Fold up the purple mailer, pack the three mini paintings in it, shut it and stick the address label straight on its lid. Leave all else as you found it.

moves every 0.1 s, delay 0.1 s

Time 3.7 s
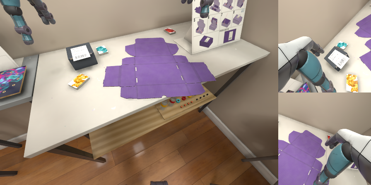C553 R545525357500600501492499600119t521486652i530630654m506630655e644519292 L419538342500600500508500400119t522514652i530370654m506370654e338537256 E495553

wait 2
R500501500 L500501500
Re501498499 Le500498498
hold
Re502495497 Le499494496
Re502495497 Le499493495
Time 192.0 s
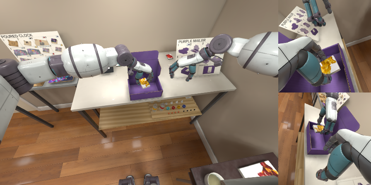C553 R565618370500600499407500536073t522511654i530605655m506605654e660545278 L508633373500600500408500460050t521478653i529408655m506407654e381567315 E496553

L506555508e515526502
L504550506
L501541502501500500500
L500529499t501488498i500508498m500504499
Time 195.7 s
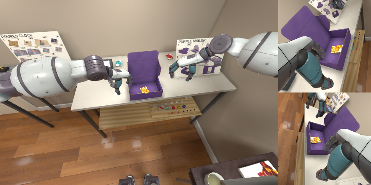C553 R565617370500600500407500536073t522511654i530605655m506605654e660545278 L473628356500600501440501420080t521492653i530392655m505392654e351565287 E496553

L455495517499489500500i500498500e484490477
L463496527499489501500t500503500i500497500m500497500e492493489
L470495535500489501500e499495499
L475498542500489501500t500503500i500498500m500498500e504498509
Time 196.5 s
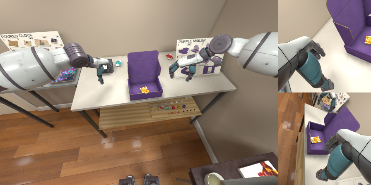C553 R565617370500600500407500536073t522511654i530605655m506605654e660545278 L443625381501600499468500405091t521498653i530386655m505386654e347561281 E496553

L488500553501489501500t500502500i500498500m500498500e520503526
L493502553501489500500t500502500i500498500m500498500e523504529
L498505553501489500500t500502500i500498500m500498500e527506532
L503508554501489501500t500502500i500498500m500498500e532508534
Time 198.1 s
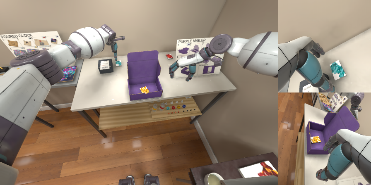C553 R565618370500600499407500536073t522511654i530605655m506605654e659545278 L447635458499600499522500402107t521505653i530378655m506378654e405567327 E496553

L502504501
L504519506500501500500
L505536510500502500500
L505545511500503500500
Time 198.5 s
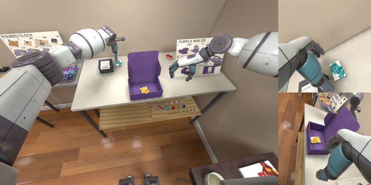C553 R565618370500600500407500536073t522511654i530605655m506605654e660545278 L448638459500600501521501402107t521505653i530378655m506378654e407568328 E496553

L504542511500503500500
L503534507
L502526503501501500500
L500520501
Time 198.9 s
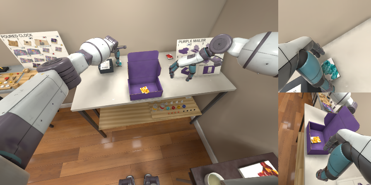C553 R565618370500600499407500536073t522511654i530605655m506605654e660545278 L450655463500600499518499402107t521505653i530378655m506378654e421576329 E496553

L500518500
L500511501
L501505500
hold
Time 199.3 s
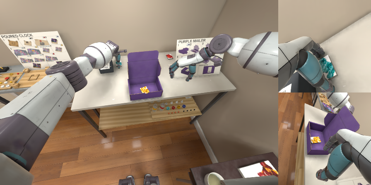C553 R565617370500600500407500536073t522511654i530605655m506605654e660545278 L450661464500600500517500401106t521505653i530378655m506379654e425579330 E496553

hold
L500502500t501499500i500501500m500502501
L500501500t501495500i500505500m500506501
Lt500492500i500508500m500509501
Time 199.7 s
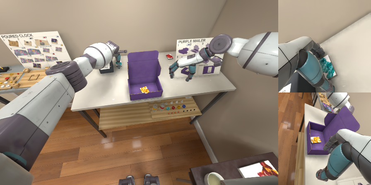C553 R565618370500600500407500536073t522511654i530605655m506605654e660545279 L450662464500600501517501402106t521505653i530378655m506379654e425579330 E496553

Lt500490500i500510500m500512500
Lt500489500i500510500m500512500
Lt500489500i500511500m500512500
Lt500489500i500511500m500511500
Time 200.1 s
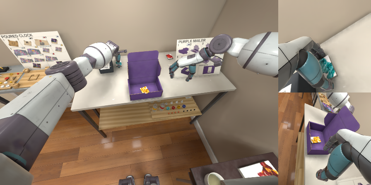C553 R565618370500600499407500536073t522511654i530605655m506605654e660545278 L450661464500600501517501402089t521497653i530388655m506387654e425579329 E496553

Lt500489500i500511500m500511500
Lt500498500i500501500m500500499
Lt501491500i500504500m500501500
Lt501484500i500507500m500502500
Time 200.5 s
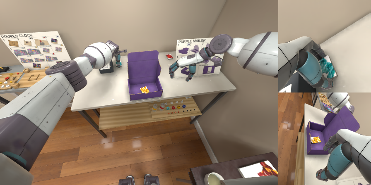C553 R565618370500600500407500536073t522511654i530605655m506605654e660545278 L450661464500600501517501401076t521493653i530396655m506396655e425579330 E496553

Lt501483500i500509500m500504500
Lt501482499i500511499m500507499
L500499500e498496501
L500487500e490490501
L500470500
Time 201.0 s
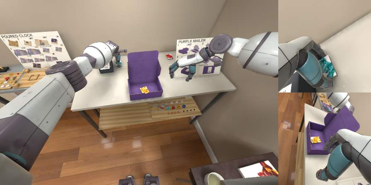C553 R565618370500600499407500536073t522511654i530605655m506605654e660545278 L450661464500600500517500401075t521491653i530395655m506395654e425579330 E496553

L500454499
L499448496
L496453487500502500500
L494463476499505500500e452484487
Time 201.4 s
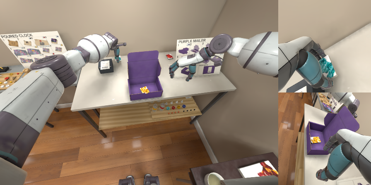C553 R565617370500600500407500536073t522511654i530605655m506605654e660545278 L450647463500600501517501402075t521491653i530396655m506395654e415571329 E496553

L490476464499508500500e443489480
L488482456499511499500e440493474
L486488449499512499500e441497468
L486489446499513499500e445497465
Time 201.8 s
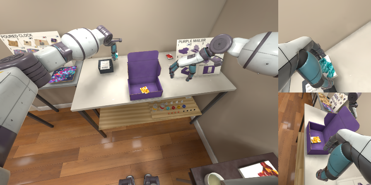C553 R565618370500600499407500536073t522511654i530605655m506605654e660545278 L447633452499600502509502400075t521491653i530396655m506395654e391566321 E496553

L487490444498513499500e449496464
L487492444498513499500e453495464
L488493445498513499500e457494463
L490492446498513499500e461493464
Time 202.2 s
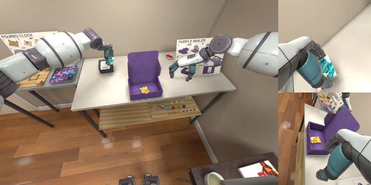C553 R565618370500600499407500536073t522511654i530605655m506605654e660545278 L441628426499600502488502401075t521491653i530396655m506395654e369565306 E496553

L495493446498513500500e466494465
L500498445498513500500e471495467
L506498446498513499500e475495469
L511501446498512499500e479496472
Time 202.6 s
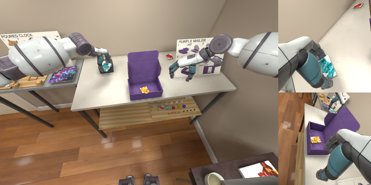C553 R565617370500600499407500536073t522511654i530605655m506605654e660545278 L438625403499600502470502405075t521491653i530396655m506395654e354562291 E496553

L516504446498512500500e483498476
L519503447499513500500e486498479
L521505448499513499500e489500481
L523506449498513499500e491501484
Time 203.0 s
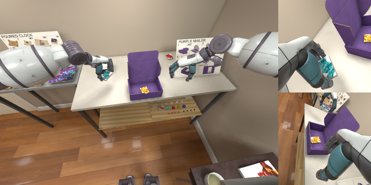C553 R565617370500600500407500536073t522511654i530605655m506605654e660545278 L444625380499600502453501412075t521491653i530396655m506395654e346561280 E496553

L525505455498513500500e495501491
L529505462499513500500e500502499
L536505471499513500500
L543505479499513500500
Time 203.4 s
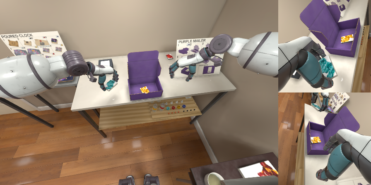C553 R565617370500600500407500536073t522511654i530605655m506605654e660545278 L453627362500600501439501421075t521491653i530396655m506395654e344562275 E496553

L550506490498513500500
L554506501499512500500e529510540
L555505511500512499500e535508543
L553505517500512499500
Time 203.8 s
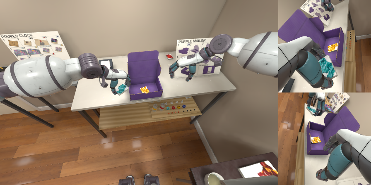C553 R565617370500600499407500536073t522511654i530605655m506605654e660545278 L472629355500600501425500433075t521491653i530396655m506395654e353566288 E496553

L550506523500513500500
L547508528500513500500
L546507532500512499500
L543506531500511499500e543502533
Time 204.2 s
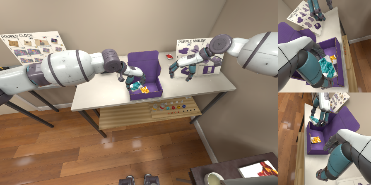C553 R565618370500600499407500536073t522511654i530605655m506605654e660545278 L496632365499600500413500451075t521491653i530396655m506395654e370569306 E496553

L527504520501507500500
L509500508
hold
hold
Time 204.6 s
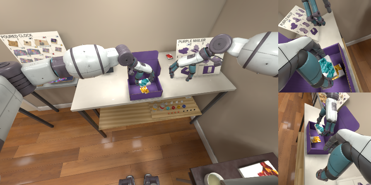C553 R565618370500600499407500536073t522511654i530605655m506605654e659545278 L508634373499600500408499460075t521491653i530396655m506395654e382569315 E496553

L499500499500500499500
hold
L503511503
L506528507
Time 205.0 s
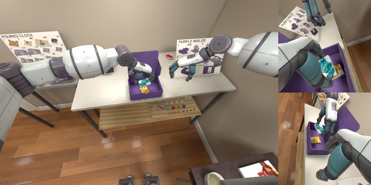C553 R565618370500600500407500536073t522511654i530605655m506605654e660545278 L509634373500600500408501460075t521491653i530396655m506395654e382570315 E496553

L506542507
L504546505e511522500
L501540503e507517498
L501529500
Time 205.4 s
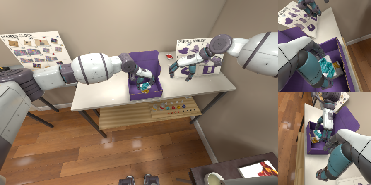C553 R565618370500600499407500536073t522511654i530605655m506605654e660545278 L510646376500600500408500460075t521491653i530396655m506395654e386578315 E496553

L501515500t500491500i500506500m500503500
L500508499t499500500i500501500m500501500
Lt500501500i500499500m500499500
Li500499500
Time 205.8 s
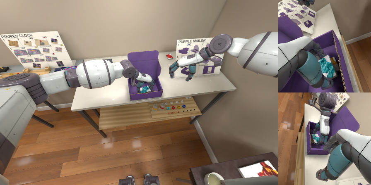C553 R565618370500600500407500536073t522511654i530605655m506605654e660545278 L511657376500600500408501460076t521492653i530395655m506395654e388582314 E496553

Lt501500500i500499500m500498500
Lt500501500i500499500
Lt500505500i500494500m500494500
Lt500508500i500490500m500492500
Lt500505500i500493500
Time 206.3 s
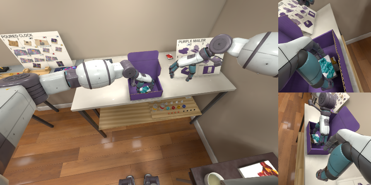C553 R565618370500600499407500536073t522511654i530605655m506605654e660545278 L511657376500600500408501460084t521495653i530391655m506391654e388582314 E496553

Lt500502500
hold
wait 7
L500491500500499500500
L500474499500497500500
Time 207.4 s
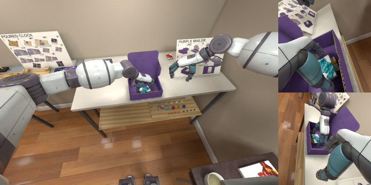C553 R565618370500600499407500536073t522511654i530605655m506605654e660545278 L511657376500600501408501460093t521499653i530386655m506386654e388582314 E496553

L500462499500496500500
L500459498500496500500e493479504
L495463496499496500500
L489468492499495500500
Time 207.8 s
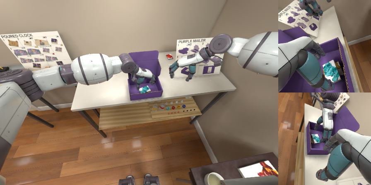C553 R565618370500600499407500536073t522511654i530605655m506605654e660545278 L511644375500600501410501456093t521499653i530386655m506386654e385576315 E496553

L479477484499495500500
L469485477500496500500
L462490473500496500500
L459492471499496500500e462490469
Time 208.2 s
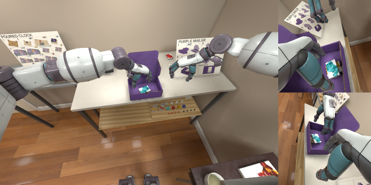C553 R565618370500600499407500536073t522511654i530605655m506605654e660545278 L502633369500600501414501450093t521499653i530386655m506385654e375571309 E496553

L459491473499496500500e463488468
L458489478499496500500e464487467
L457488483499496500500e467487466
L455484489499496500500e469484466
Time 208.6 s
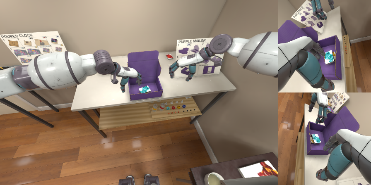C553 R565618370500600499407500536073t522511654i530605655m506605654e660545278 L485629358501600501417501444093t521499653i530386655m506385654e359566296 E496553

L454481493499496500500
L454482495499496500500
L464484498499496501500
L482493499499498501500
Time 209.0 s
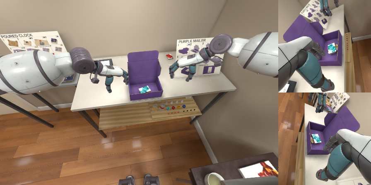C553 R565617370500600499407500536073t522511654i530605655m506605654e660545278 L465621354501600501421501439093t521499653i530386655m506385654e346560280 E496553

hold
hold
hold
hold
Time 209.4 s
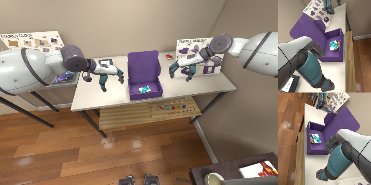C553 R565617370500600499407500536073t522511654i530605655m506605654e660545278 L461620354501600500422500438093t521499653i530386655m506385654e344558277 E496553

hold
L499500499
hold
hold
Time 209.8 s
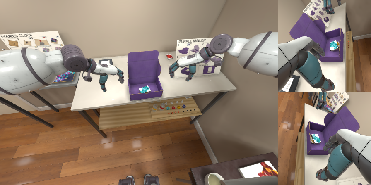C553 R565617370500600500407500536073t522511654i530605655m506605654e660545278 L461619354500600500422500438093t521499653i530386655m506385654e344558277 E496553

hold
L488495518500497500500t500499500i500501500m500501500
L476491536501495501500
L471489544501494501500t500496500i500502500e502491505
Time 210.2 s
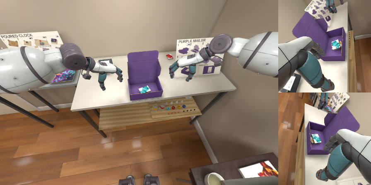C553 R565617370500600499407500536073t522511654i530605655m506605654e660545278 L459619356500600500423500437093t521499653i530386655m506386654e344558277 E496553

L471491543501493501500t500499500i500501500m500501500e503491506
L468491541501493502500t500497500i500502500m500501500
L465494536501494502500t500499500i500501500
L462494532502494501500t500499500m500501500
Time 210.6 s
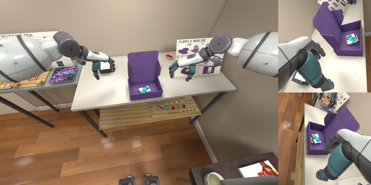C553 R565618370500600499407500536073t522511654i530605655m506605654e660545278 L446615375498600501429499430089t521497653i530387655m506387654e345555279 E496553

L459495528502493501500m500501500
L457497523501493502500
L455500520501493502500e494495492
L453501518502494502500i500501500m500501500e493494490
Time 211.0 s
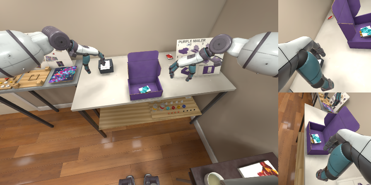C553 R565618370500600500407500536073t522511654i530605655m506605654e660545278 L427613388496600501437499422088t521496653i530388655m506388654e344555278 E496553

L451501517502494502500t500499500
L450499517501493502500m500501500
L450501516501493502500i500501500m500501500
L450502516501493502500
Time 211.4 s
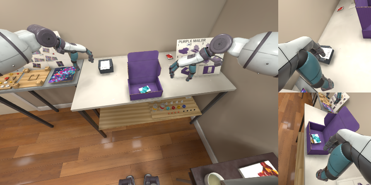C553 R565617370500600500407500536073t522511654i530605655m506605654e660545278 L405613396494600503445499417086t522495653i530389655m506388654e341553274 E496553

L450502516501494501500t500499500i500501500m500501500e497497495
L450501516501494501500m500501500e498496497
L450501516502493502500t500499500i500501500m500501500
L451501516502493502500m500501500
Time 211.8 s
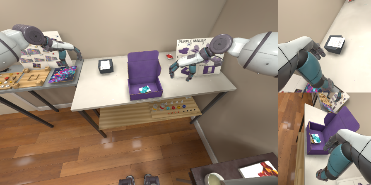C553 R565617370500600500407500536073t522511654i530605655m506605654e660545278 L384614403493600503453499412085t522495653i530389655m506389654e340552271 E496553

L451501517501494502500t500499500i500501500m500501500
L451501517501494502500t500496500i500503500m500501500
L454501516501494502500t500499500i500501500e504499507
L471501509501496502500e502497504
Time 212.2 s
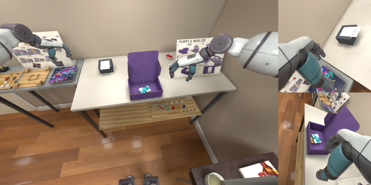C553 R565617370500600500407500536073t522511654i530605655m506605654e660545278 L365614409491599504460500408083t522494653i530391654m506390654e341553273 E496553

L490499503
hold
hold
hold
